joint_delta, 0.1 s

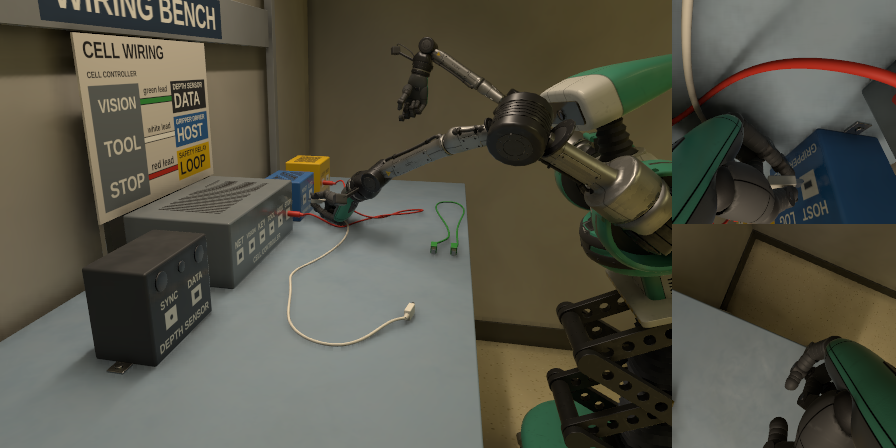R joints 147 44 -92 32 -86 110 -87, 642 -449 219, 32 67 -67, -1 -71 -71, 16, tips 17 25 107, 17 69 108, 7 44 74, -10 40 66, -21 39 59. L joints 148 11 -144 77 163 -6 173, 795 -7 49, 88 -48 6, 6 23 97, 0, tips 12 -38 124, 17 -58 126, 6 -45 64, -10 -42 57, -22 -41 52. Torso joints 77. Base. Camera 471 1157 370, 22 -93 -30, -97 -23 0

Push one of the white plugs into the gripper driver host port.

R500500500500500500500501t500500500i500499500m500500499r500499499l500500500 L467532551461474424448500t504491497i500509497m500500500r500500500l500500500 B500500500
